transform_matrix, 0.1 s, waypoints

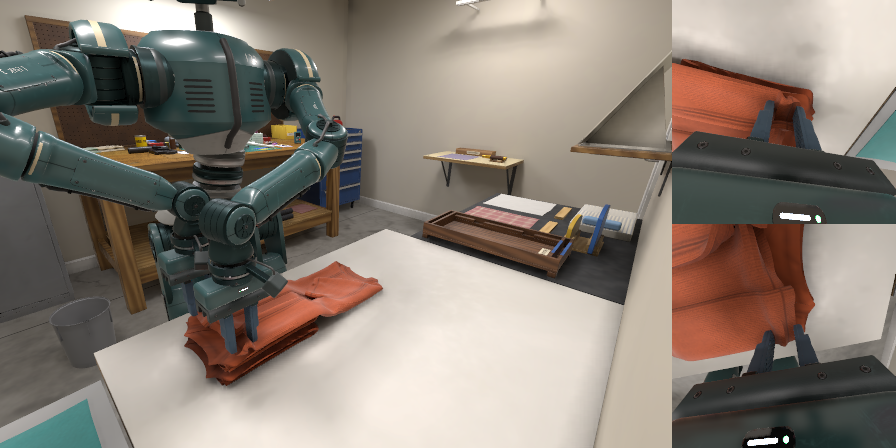R 285 -162 62, 0 0 -100, 8 -100 0, 28. L 422 -146 61, -1 1 -100, 8 -100 -1, 28. Base. Camera 850 -313 430, -71 61 -35, 65 76 1
right matrix: 0.997 0.076 -0.002 0.285 0.076 -0.997 -0.003 -0.162 -0.002 0.003 -1.000 0.062; gripper: 0.028
left matrix: 0.996 0.085 -0.005 0.422 0.085 -0.996 0.006 -0.146 -0.004 -0.006 -1.000 0.061; gripper: 0.028
base: 0.000 0.000 0.000

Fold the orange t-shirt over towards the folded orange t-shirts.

right matrix: 0.997 0.075 0.007 0.285 0.075 -0.997 0.002 -0.164 0.007 -0.002 -1.000 0.060; gripper: 0.033
left matrix: 0.996 0.086 0.001 0.423 0.086 -0.996 0.006 -0.150 0.001 -0.006 -1.000 0.059; gripper: 0.033
